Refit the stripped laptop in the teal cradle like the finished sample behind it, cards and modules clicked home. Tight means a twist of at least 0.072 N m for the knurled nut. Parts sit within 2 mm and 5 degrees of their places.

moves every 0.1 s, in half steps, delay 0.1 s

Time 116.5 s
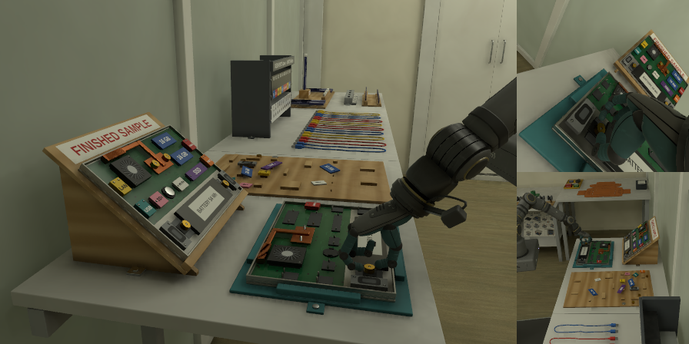C517 R540584398500600500403500523007t506525590i524551592m506538559e627490408

Rt505509498i496491497
Rt507510497i495491496
Rt507507498i496494497
hold
Rt507506497i496494496
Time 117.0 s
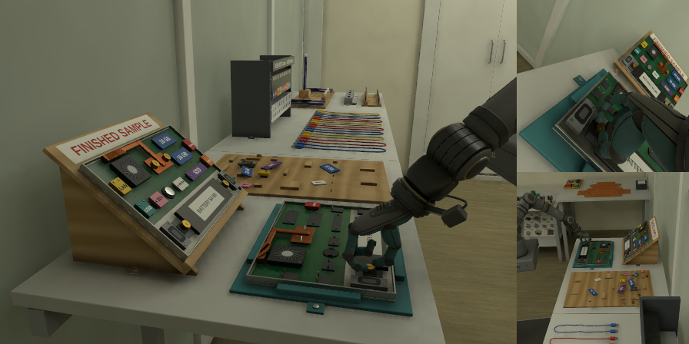C517 R540584398500600500403500523001t507528591i522547592m506538559e627490408

Rt507507497
Rt507507496i496494495
Rt507507496
Rt507508496i497493495
Ri499492496
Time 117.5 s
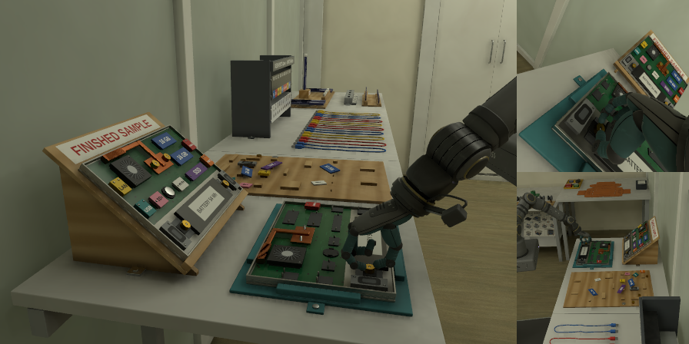C517 R540584398500600500403500523004t512526591i518549592m506538559e627490408

Rt505509496
Rt502499500i499502500
Rt501497500i498505500
hold
Rt497498500i502503500
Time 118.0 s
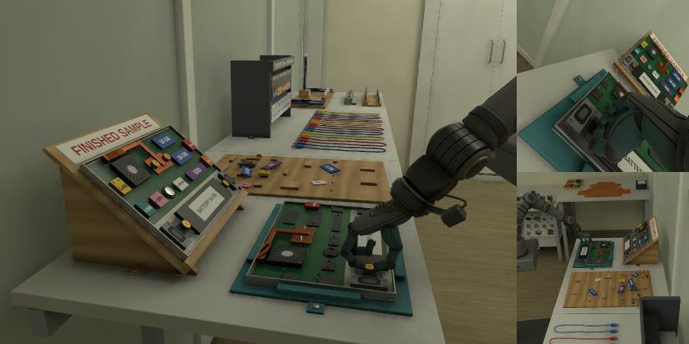C517 R540584398500600500403500523007t516525590i515552592m506538559e627490408

Rt492500500i507500499
Rt489501500i509497499
Rt492502500i507496500
Rt497504499i502495499
Rt503508499i497492498
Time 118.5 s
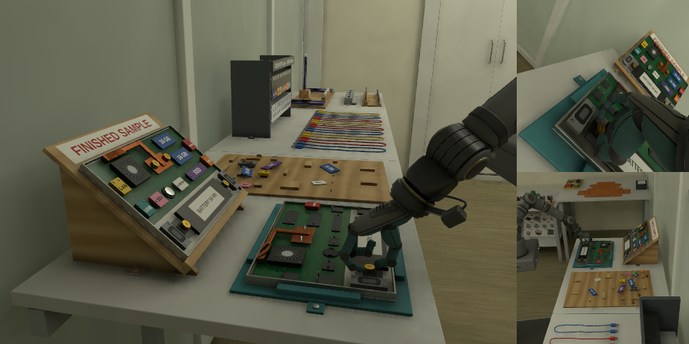C517 R540584398500600500403500523006t505525590i524551592m506538559e627490408

Rt506510498i494490497
Rt507507498
Ri497494497
Rt507507497
Rt507507496i497494496
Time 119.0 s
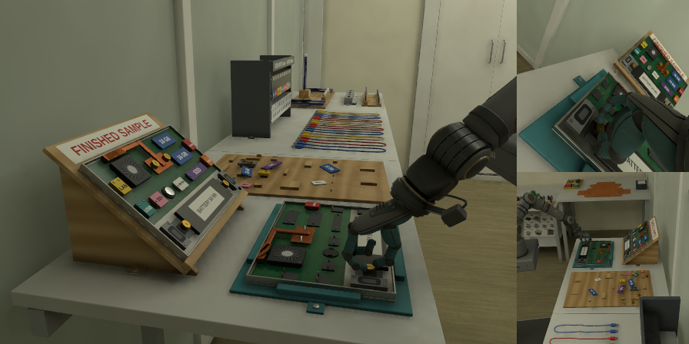C517 R540584398500600500403500523002t508527591i521547592m506538559e627490408

Rt507508496
Rt507508496i496494496
Rt507509496
Rt506509495
Ri499493496
